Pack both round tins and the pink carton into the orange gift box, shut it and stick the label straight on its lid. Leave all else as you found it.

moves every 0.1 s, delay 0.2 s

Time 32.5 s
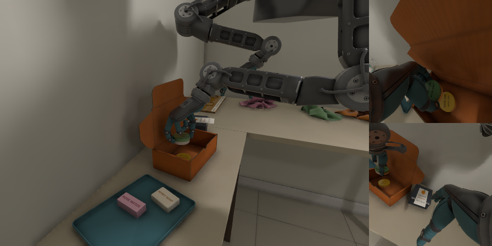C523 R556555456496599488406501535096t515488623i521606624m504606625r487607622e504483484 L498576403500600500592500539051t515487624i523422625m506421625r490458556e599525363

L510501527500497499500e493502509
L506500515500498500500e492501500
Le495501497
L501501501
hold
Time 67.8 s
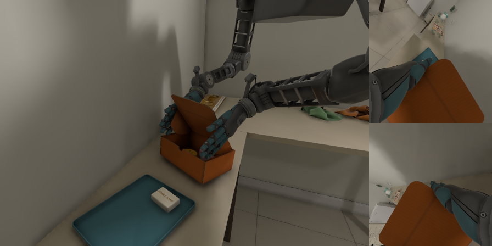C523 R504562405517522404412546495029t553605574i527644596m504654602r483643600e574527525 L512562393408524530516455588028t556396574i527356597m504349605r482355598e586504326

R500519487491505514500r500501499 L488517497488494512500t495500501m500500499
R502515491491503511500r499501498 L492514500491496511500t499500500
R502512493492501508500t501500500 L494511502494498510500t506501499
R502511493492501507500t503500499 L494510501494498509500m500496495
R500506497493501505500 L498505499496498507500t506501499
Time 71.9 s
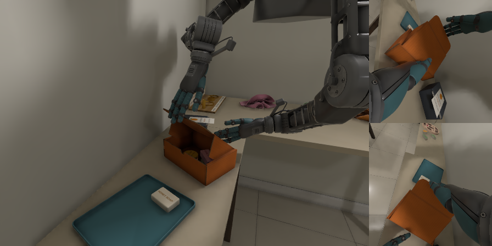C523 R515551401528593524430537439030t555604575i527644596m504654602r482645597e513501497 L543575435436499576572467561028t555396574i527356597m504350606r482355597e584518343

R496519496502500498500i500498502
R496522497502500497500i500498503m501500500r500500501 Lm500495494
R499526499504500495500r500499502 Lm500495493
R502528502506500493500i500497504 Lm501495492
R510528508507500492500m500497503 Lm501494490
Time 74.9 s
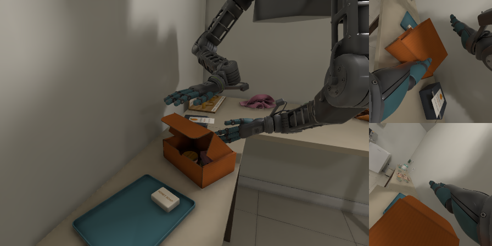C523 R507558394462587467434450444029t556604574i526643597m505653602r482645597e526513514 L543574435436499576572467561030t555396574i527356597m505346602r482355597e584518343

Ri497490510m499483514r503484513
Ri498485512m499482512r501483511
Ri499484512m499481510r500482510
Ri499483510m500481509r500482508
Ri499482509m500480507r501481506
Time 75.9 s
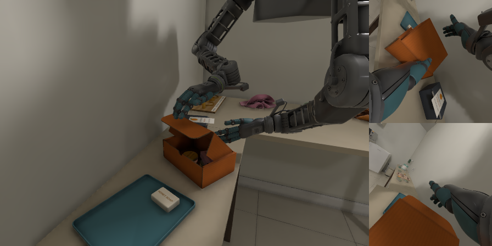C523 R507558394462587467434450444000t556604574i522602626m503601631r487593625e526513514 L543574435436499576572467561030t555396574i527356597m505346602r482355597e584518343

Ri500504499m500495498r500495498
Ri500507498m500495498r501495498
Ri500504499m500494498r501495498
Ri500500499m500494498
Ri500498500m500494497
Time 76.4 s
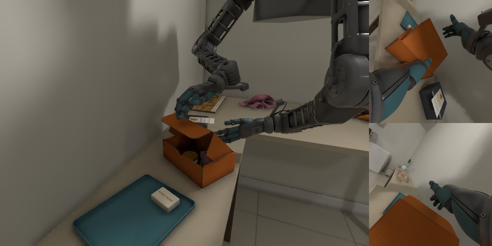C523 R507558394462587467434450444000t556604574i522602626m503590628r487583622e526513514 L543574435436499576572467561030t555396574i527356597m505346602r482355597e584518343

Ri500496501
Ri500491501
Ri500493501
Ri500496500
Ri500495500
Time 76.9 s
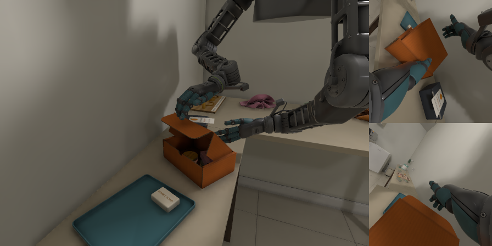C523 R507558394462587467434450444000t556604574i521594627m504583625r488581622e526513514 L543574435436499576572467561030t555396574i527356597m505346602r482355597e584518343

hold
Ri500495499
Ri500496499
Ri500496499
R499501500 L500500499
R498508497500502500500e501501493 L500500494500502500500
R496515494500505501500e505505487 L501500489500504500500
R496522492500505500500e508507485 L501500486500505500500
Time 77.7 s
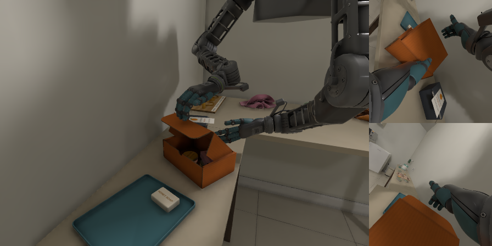C523 R507558394462587467434450444000t556604574i521584625m504583625r488581622e526513514 L543574435436499577572467561030t555396574i527356597m505346602r482355597e584518343

R498525495501504499500e508507488 L501501487500504500500
R500526500502502498500e507505492 L500500493
R503525502503501497500i499498500m501498500e506504496 Lm500499498
R507520506503500496500i499497500m501497500 L500500499500500500500m500498498
R510513508i499495500m502496500r499498500 Lm500497497
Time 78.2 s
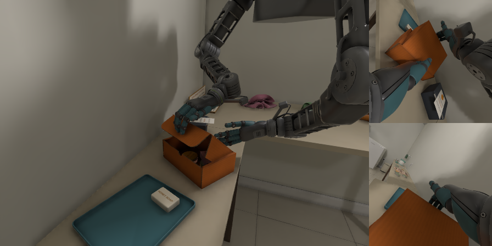C523 R505569392461588471430452447000t556604574i521584625m504584625r488581622e529516508 L544575430441499580576467556029t555396574i527356597m504349604r482355597e582515338

R508507506501500498500i499495499m501495500r499497500 Lm500497496
Ri499494499r499496500 Lm500495494
R502501501501500499500i500495499m499496500r500495499
Ri501497500m498498500r500495499 Lm501496495
Ri502499501m498500500r501496499
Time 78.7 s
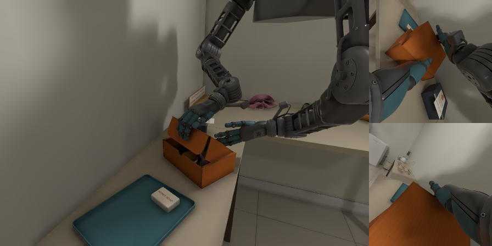C523 R508574394464589473428455446000t556604574i520581625m505581625r487581622e531517508 L544575430441499581576467556029t555396574i527356597m504349605r482355597e582514338

Ri502501501m498502500r501497500
R502503503i501503501m499504499r502498500 Lm501495494
R505508505501501498500i500504501m500505499r502499501 L500501499500501500500
R506512505503501496500i499504500m501501500
R503512503505501493500i497501499r500496500 Lm500495494
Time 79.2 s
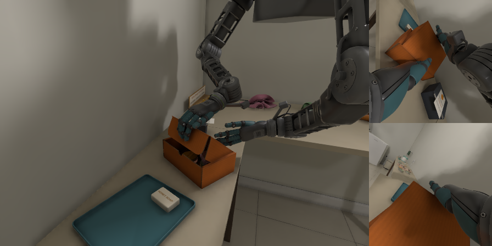C523 R508574394465590474428456446000t556604574i522584626m502584625r488582622e531517509 L544575430441499581576467556029t555396574i527356597m504348604r482355597e582514338

R501513501507500491500i497496499m502496501r499491499 Lm500495493
R500514500507500490500i497491499m502494500r498488498 Lm500494492
R498516499506500492500i499487499m502492500r498486498 L504501497m499494493
R497517499504500495500i500485499m501493499r498486497e498498491 L514501494m499495494
R498515499500500499500i502488500m500499500r500489498e500499494 L526503490
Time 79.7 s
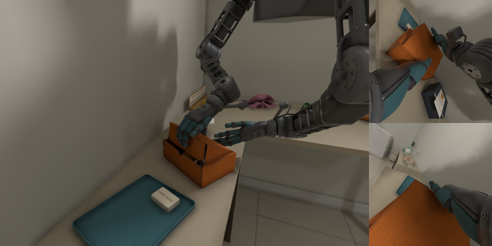C523 R509580394476596483423470443000t556604574i519584625m505582626r487581621e531517506 L544575430442499581576466555028t555396574i527356597m505349604r482355597e582514338

R498509498497500504500i504494501m499504500r501496499 L537504487m501494493
R498506497494500508500i505503502m499505500r503505501 L538504489m501496495
R497506496491500512500i505511502m499504500r505514502 L532503492m501501502
R494506495490500512500i503518500r503514502 L518501496m500503505
R493508495492500510500i499517499r500505501 L507500498m500504505
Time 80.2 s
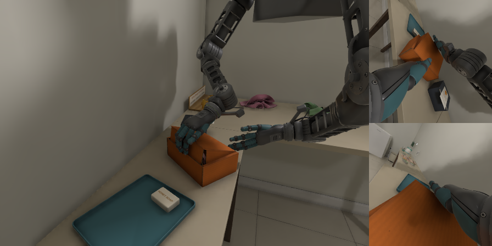C523 R507585393472594479425465444000t556604574i523576626m504582625r488575620e531517504 L559576425441500581576467555032t555396574i527356597m504343596r482355597e588514337

R494513496i496504499r498498500
R496518497500500500500i496494500
R498523498503500496500i498491500
R499523499505500494500r499499500
R501521501506500493500e499499490
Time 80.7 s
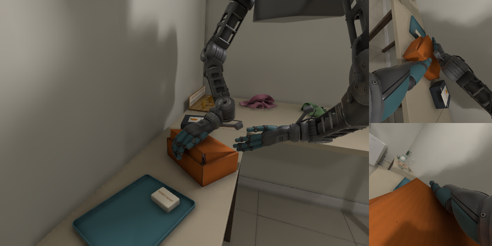C523 R503591391462588472429453448000t555604574i521587626m504583625r488582622e536519500 L562576424441499581576467555029t555396574i527356597m504347602r482355597e590514337

R501517501505500494500
R501511501503500496500
R501506501
R500498501i499499500
R500489501i499498500
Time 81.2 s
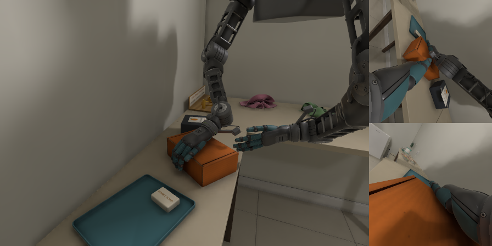C523 R504599391471593478425464445000t555605574i521584625m504583625r487581622e536519496 L562576424441499581577467555029t555396574i527356597m504347602r482355597e590514336

R499475500500500501500i499497500
R497460500499500503500i500499500e487494516
R495452506497500505500e485493524 L500500500
R494451516494500508500i501501500e487493533
R494457526492500510500e491494539
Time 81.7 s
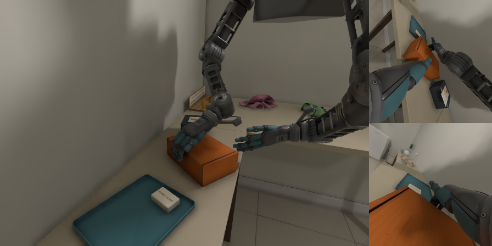C523 R503587391469592477426462445000t555604574i520582625m504583625r487581622e534518500 L562576424441499581577467555029t555396574i527356597m504347602r482355597e590514336

R493462531491500512500e494494540
R494471528492500511500e497494534
R496480520494500508500
R497489511496500505500
hold
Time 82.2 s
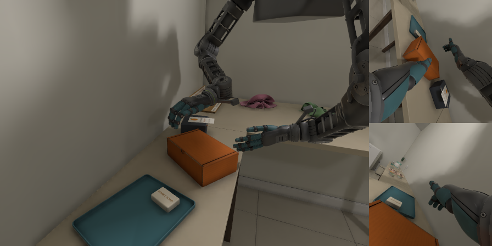C523 R500568403454582466434443451000t556604574i521582625m504583625r487581622e529515518 L562576424441499581577467555029t555396574i527356597m504347602r482355597e590514336

R500499501
hold
R500500500
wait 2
Rt503498501i499502500m500499500
Rt519481512i499507501m500490497r500493498
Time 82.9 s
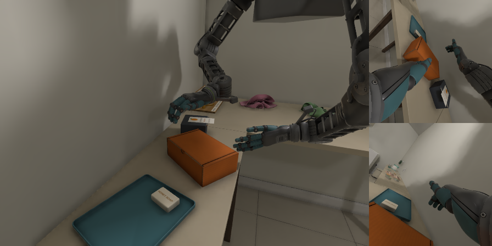C523 R499566405452580464436440452000t556604574i521582625m504583625r487581622e529514521 L562576424441499581577467555029t555396574i527356597m504347602r482355597e590514337

Rt521452530i496515500m501470480r501476488
Rt500424544i495518499m502465462r502461465
Rt457410538i495515497m502474459r502469456
Rt442429521i498508498r502485459
Rt458458504r501497478
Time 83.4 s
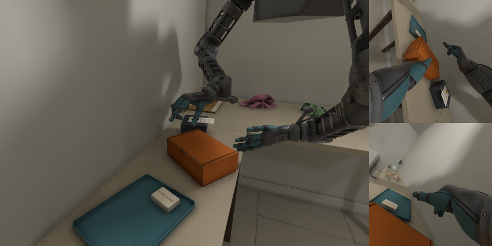C523 R499566405452580464436440452014t571546612i517601625m505549596r489547598e529514521 L562576424441499581577467555029t555396574i527356597m504347602r482355597e590514337

Rt483481497m500499494
Rt492493498m500500495r500500497
R504500504500502501500t494512500i499488501
R510501510500505503500t496512501i500489501
R519503519499510506500t499513500i500487500
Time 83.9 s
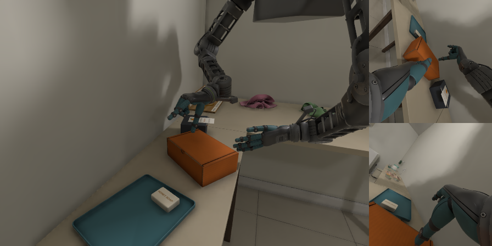C523 R499566405452580464436440452071t518488623i515605624m506543575r490540566e529514521 L562576424441499581577467555029t555396574i527356597m504347602r482355597e590514337

R527504527498515509500t499511500i500488500
R533505533497519511500t500513500i500486500e533517500
R536506537497521512500t500514500i500486500e535517497
R537506538497522513500t500512500i500489500e536516494
R537507538498522513500t501509499i501490499m500500499r500500499e538514492
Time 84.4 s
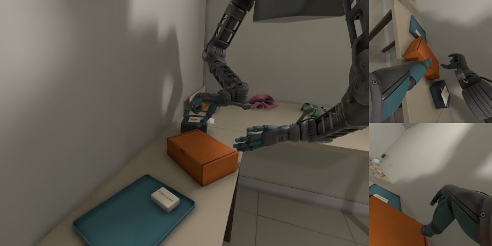C523 R510567418434571475435430469037t515511624i515582625m506543574r490540566e540520523 L562576424441499581577467555029t555396574i527356597m504347602r482355597e590514337

R537510537498521512500t500501500i500497500m499500500r500500501e544513492
R536514536498520511500m500500501e554512494
R535519536498518511500t500514497i501485497m500500499r500500499e561510494
R534522534498516510500t500501500i500501500m501500500r500500499e561505491
R532525532498514508500r500501500e554501488
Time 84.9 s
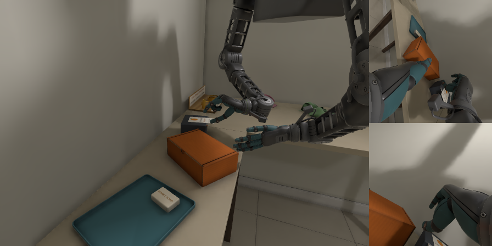C523 R528572438417555500445417495024t515519624i515572625m506543574r490540566e561527521 L562576424441499581577467555029t555396574i527356597m504347602r482355597e590514337

R528526528499511506500i499509502m500500501r500500501e546499484
R522524522499508505500e535498484
R516518516500505503500e525497485
R509511509500503501500e515498490
R503505504e507499495
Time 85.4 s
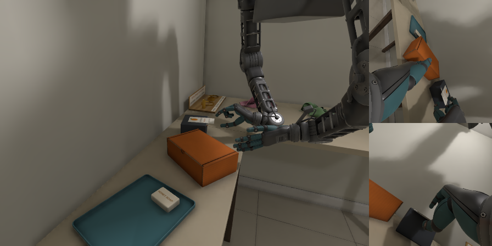C523 R542583453412545516456410507023t515520624i515573626m506543574r490540566e586527515 L562576424441499581577467555029t555396574i527356597m504347602r482355597e590514336

hold
hold
hold
R494500500t500506500i500494500
R489500501e500500502
R485499502i500494500e501500503
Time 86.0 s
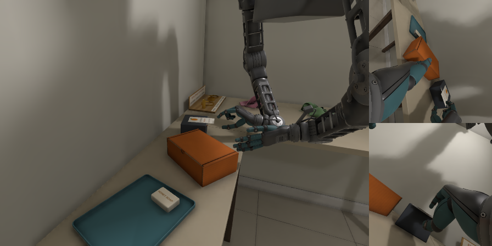C523 R543585454412544517456410508023t515520624i515574626m506543574r490540566e590527512 L562576424441499581577467555029t555396574i527356597m504347602r482355597e590514337

R486499502t500504500i500494500e501500503
R485499502t500504500i500494500e498501503
R485500502i500494500e496501502
R486500502t500504500i501493500e494501502
R488499501t500504500i501493500e494501502
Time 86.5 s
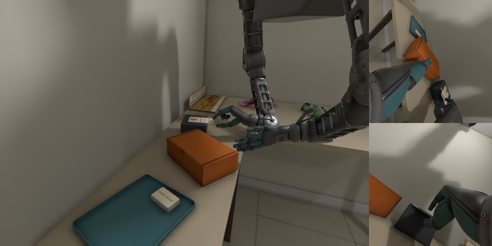C523 R537585455412544517456410508011t515527624i515564626m506543574r490540566e590527513 L562576424441499581577467555029t555396574i527356597m504347602r482355597e590514337

Rt500504500i501493500e497501501
Rt499504500i500493500
Rt499504500i500494499
R500500500t499504500i500498499
Rt500505500
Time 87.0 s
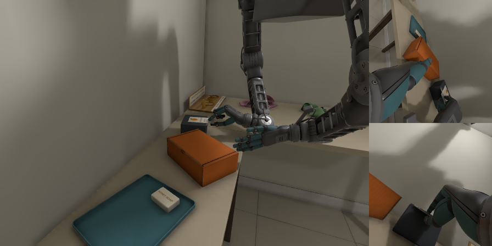C523 R532585455412544517456410508001t515533624i516556627m506543574r490540566e588527514 L562576424441499581577467555029t555396574i527356597m504347602r482355597e590514337

Rt500505500
Rt500505500
R499497500t501503499i501494498
R498488501t501507497i502489496m500500498r500500498
R496478501t502511496i503485495m500500497r500500497
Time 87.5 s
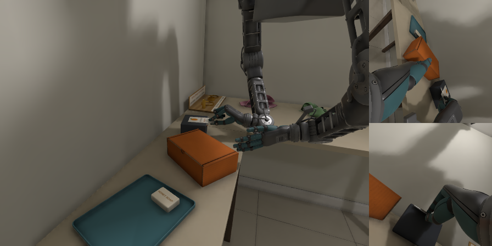C523 R532584455412544517456410508000t515538625i516553626m506543574r490540566e588527515 L562576424441499581577467555029t555396574i527356597m504347602r482355597e590514337

R495472501t502513495i502490496m500500497r500500497
R495468499t501516495i501491496m500500497r500500497 L499497497501502500500
R494464497500499501500m500500497r500500497 L495491492503505499500
R493466488500495501500t502513496i502488495m500500497r500500497 L489483484507509499500
R492473476500489500500m500500497r500500497 L484475478510513498500
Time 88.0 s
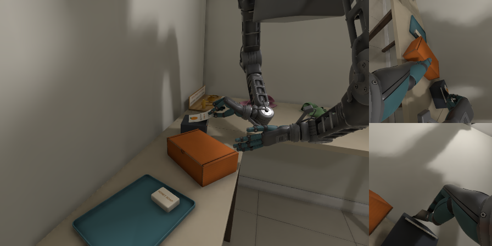C523 R530574456412545517456411508000t515539624i518549625m506543571r490540563e588526522 L562576424442499582577466554029t555396574i527356597m504347602r482355597e590513336

R490484465500483500500 L480470472512516497500
R490494458500481500500t501511496m500500497r500501497 L476469467513517497500e479454461
R490500455500480500500 L472472465513517497500e481454467
R491502454499479500500m500500497 L470475464513517497500
R491501455499479500500t502512496m500501498r500501499 L469480463512516497500e496461479
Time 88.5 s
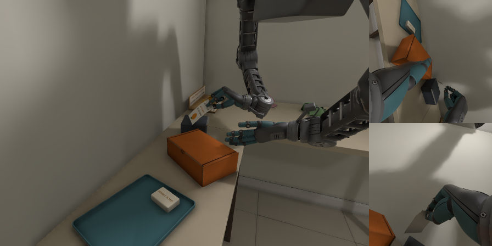C523 R526563442411545499455411498000t516540624i521550625m506543566r490541558e584526527 L554563413462487591585456529029t555396574i527356597m504347602r482355597e581497319

R491502456500479500500 L468485462511515497500
R490502456500479500500 L468490463510512497500
R490502457500479500500i498487494m500501499r500501499 L469494466509510498500
R491501463500482499500 L474497473507508499500
R494501473500487499500 L482499480504506499500
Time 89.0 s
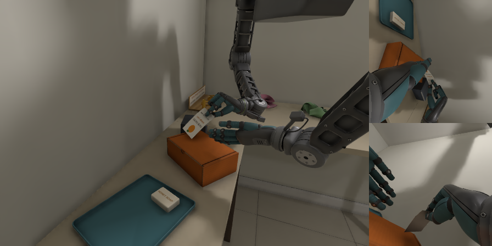C523 R522563418416544468459410483000t516540624i521550625m506544563r490542556e572527522 L540553394486470594586449496029t555396574i527356597m504347602r482355597e577479310

R497500484500492499500t505512496i502488496 L490500489502503499500
R499500493500496500500
hold
hold
L500500500
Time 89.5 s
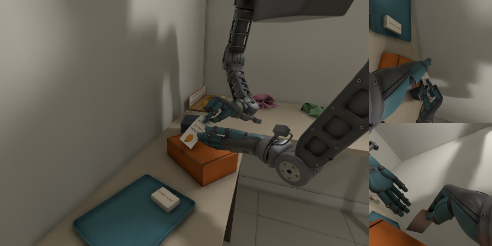C523 R519563405425545451462411475000t514540624i517550625m506545563r490543556e564527518 L532552385494464593584448485029t555396574i527356597m504347602r482355597e574477309

R500500500499501499500 L500500500
R501502500493504496500 L500500503
R501504501488507493500 L499500505
R502506501485508492500 L499500506
R502508502485508492500 L498500508
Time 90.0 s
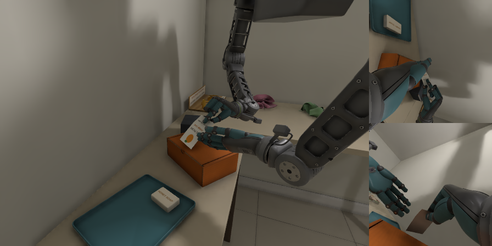C523 R519564405425545451460411479000t515540624i517550625m506545563r490543556e565527517 L532552386494464593584448485029t555396574i527356597m504347602r482355597e574477309

R505515504491506493500 L494501515
R507522505498503494500 L489503521
R508523506502501495500 L488505522
R506520505503500496500 L491508519
R506517504503500496500 L493510515500499500500
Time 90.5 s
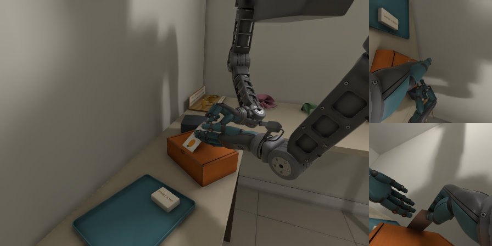C523 R521570406425545451448415500000t515540624i517550625m506545563r490543556e570528511 L530553392494464593584448485029t555396574i527356597m504347602r482355597e572479311

R505516503503500496500 L493511514
R504511503502500497500 L496516510
L499520504
L501519501
L501515500
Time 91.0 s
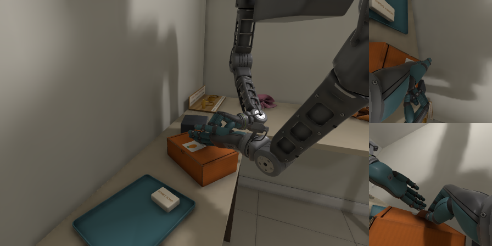C523 R524579408428552454443418497000t515540624i517550625m506545563r490543556e572528510 L526558400493463593584448485029t555396574i527356597m504347602r482355597e567486315

L500513500r498500501
L500512500r496499500
L501510500r495496496
Lr491496496
Lr488492491
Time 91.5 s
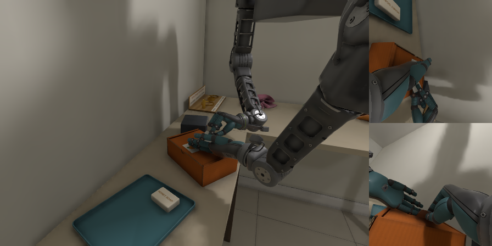C523 R524579408429552454442418497000t515540624i517550625m506545563r490543556e572528510 L525565400494463593585449486029t555396574i527356597m504347602r490361603e566492319

Lr487491490
Lr486491490
Lr485491489
Lr484491488
R501499501 Lr486489485
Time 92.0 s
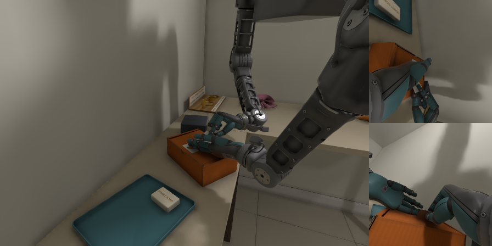C523 R524579408429552454442418497000t515540624i517550625m506545563r490543556e572528510 L525565400494464593586450486029t555396574i527356597m504347602r491361604e566492320

Lr481491486
Rt505513496 Lr484490486
Lr479490485
Lr482489484
Lr481489483
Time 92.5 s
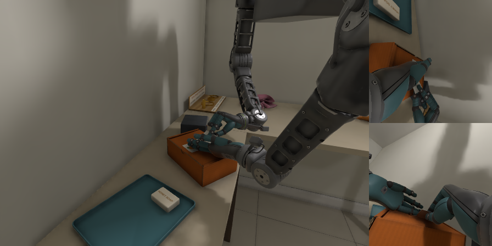C523 R524579408428552454443418497000t515540624i517550625m506545563r490543556e572528511 L525565400494463593586451486029t555396574i527356597m504347602r490360603e566493320

Rt503506498i501494498 Lr480489482
Rt500499500i500499500 L502505500r479489481
Rt500498500i500502500 Lr478489480
Rt500496500i499504500 Lr475491481
Rt501491500i498513500m500499503r500499502 Lr477491482
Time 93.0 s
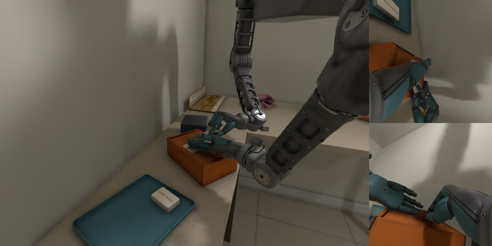C523 R524579408428552454443418497000t514539624i517551625m506545563r490543556e572528511 L525565400494463593586452486029t555396574i527356597m504347602r489359603e566493320

Rt501490499i498516499m500499506r500499505 Lr476491482
Rt501491499i499511499r500499506 Lr476490481
Ri499504500m500498505r500499505 Lr476490481
Rt501496500i500499501m500498504r500499505 Lr476489480
Rm500499504r500499504 Lr477488479
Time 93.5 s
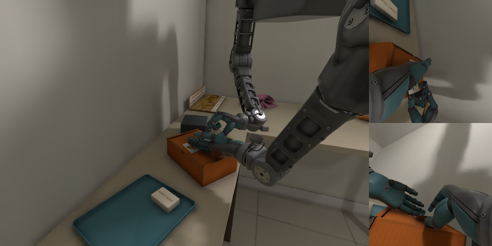C523 R524579408428552454443418497009t514529624i515563625m506544568r490542560e572528510 L525564400494463593587452486029t555396574i527356597m504347602r485361602e566492319

Rt501497501 Lr477488479
Lr477487479
R503501503t501498501m500501502r500500501 Lr477487478
R505501504
R507500505 Lr477487477
